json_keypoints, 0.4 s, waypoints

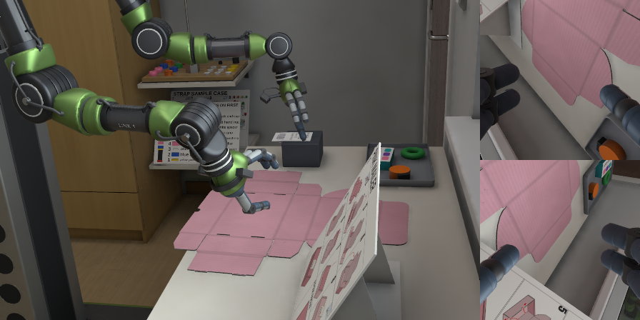R 609 -190 892, 46 73 -51, 7 54 84, 66, tips 0 -42 145, 12 41 147, -12 41 147. L 638 187 890, 32 -71 -63, -4 65 -76, 65, tips 0 42 146, 12 -40 147, -12 -40 147. Base. Camera 831 -1297 1390, -22 90 -36, 97 21 -8
{"right": {"points": [554.2, -277.0, 953.6, 605.6, -213.1, 855.9, 612.1, -166.2, 928.1], "thumb": [0.0, -42.4, 145.4], "index": [11.5, 41.0, 146.6], "middle": [-11.5, 40.9, 146.6]}, "left": {"points": [600.0, 272.5, 965.1, 636.0, 214.8, 857.4, 639.8, 159.5, 921.9], "thumb": [0.0, 41.8, 145.6], "index": [11.5, -40.4, 146.7], "middle": [-11.5, -40.4, 146.7]}, "base": [0.0, 0.0, 0.000]}

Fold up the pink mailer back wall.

{"right": {"points": [554.0, -276.9, 876.5, 605.4, -213.1, 778.8, 611.9, -166.2, 850.9], "thumb": [0.0, -42.1, 144.6], "index": [11.5, 41.3, 146.6], "middle": [-11.5, 41.1, 146.6]}, "left": {"points": [599.8, 272.3, 887.5, 635.9, 215.0, 779.4, 639.7, 159.0, 844.7], "thumb": [0.0, 42.6, 145.6], "index": [11.5, -40.7, 146.7], "middle": [-11.5, -40.7, 146.7]}}
